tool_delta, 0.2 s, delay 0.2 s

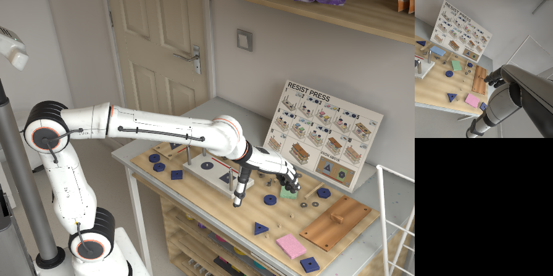R 107 932 1090, 0 100 0, 88 0 47, 136, tips 21 -15 175, 30 148 177, 6 149 178, -18 150 173, -40 147 146. Base. Camera 1185, -3 56 83, 100 5 0

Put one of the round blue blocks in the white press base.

R499498499500500500500 B513504511
